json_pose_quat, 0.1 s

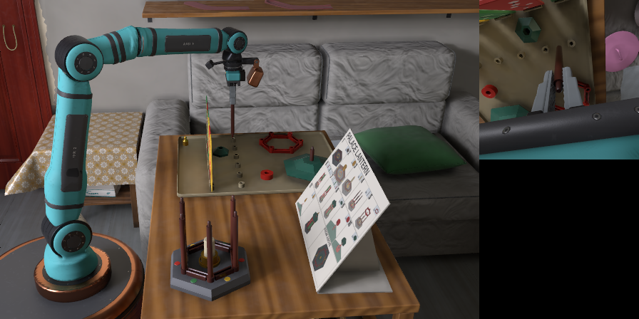R 531 479 192, 0 0 -100, -29 96 0, 12. Base. Camera 944 -1379 931, -18 87 -46, 98 21 0
{"arm": {"position": [0.531, 0.479, 0.192], "rotation": [0.000, 0.147, -0.989, -0.002], "gripper": 0.012}, "base": [0.000, 0.000, 0.000]}

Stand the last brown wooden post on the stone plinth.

{"arm": {"position": [0.537, 0.419, 0.198], "rotation": [-0.001, 0.146, -0.989, -0.001], "gripper": 0.000}}
